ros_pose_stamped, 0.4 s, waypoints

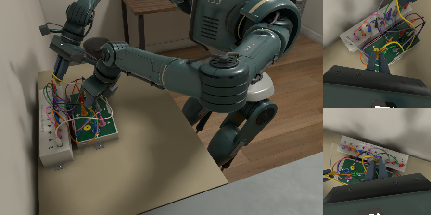R 603 -61 170, 52 19 -83, 47 -88 10, 10. L 525 80 144, 41 -32 -85, -72 -68 -9, 10. Base. Camera 540 736 634, -27 -72 -64, -94 35 -1
right_pose: {position: {x: 0.6033, y: -0.0606, z: 0.1695}, orientation: {x: -0.925, y: -0.248, z: -0.287, w: 0.023}}
right_gripper: {position: 0.0098}
left_pose: {position: {x: 0.5248, y: 0.0795, z: 0.1442}, orientation: {x: 0.879, y: -0.392, z: 0.264, w: 0.067}}
left_gripper: {position: 0.0098}
base: {forward: 0.0000, left: 0.0000, turn_left: 0.000}

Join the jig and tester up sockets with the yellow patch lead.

right_pose: {position: {x: 0.6266, y: -0.0351, z: 0.1228}, orientation: {x: -0.914, y: -0.176, z: -0.359, w: 0.065}}
right_gripper: {position: 0.0000}
left_pose: {position: {x: 0.5437, y: 0.0704, z: 0.0988}, orientation: {x: 0.872, y: -0.327, z: 0.344, w: 0.121}}
left_gripper: {position: 0.0000}
base: {forward: -0.0001, left: 0.0000, turn_left: 0.000}
